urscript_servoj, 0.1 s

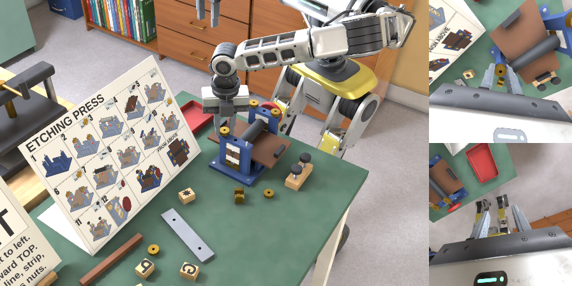R joints 131 49 -102 118 -57 95 -112, 335 -176 1122, 0 1 -100, -1 -100 -1, 48. L joints 114 16 -122 81 -62 71 107, 498 79 973, 0 0 -100, -80 60 0, 24. Torso joints 406. Base. Camera 1111 743 1761, -48 -55 -68, -75 66 0
servoj([2.2932, 0.8557, -1.7863, 2.0587, -0.9965, 1.6536, -1.9577]) # right
rq_move(143) # right
servoj([1.9836, 0.2876, -2.1300, 1.4136, -1.0803, 1.2393, 1.8601]) # left
rq_move(198) # left
set_torso([0.406])
set_base([0.000, 0.000, 0.0000])

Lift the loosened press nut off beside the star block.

servoj([2.0232, 0.2661, -2.1905, 1.4174, -1.0233, 1.1998, 2.3621]) # left
rq_move(254) # left
set_base([0.000, 0.000, -0.0002])
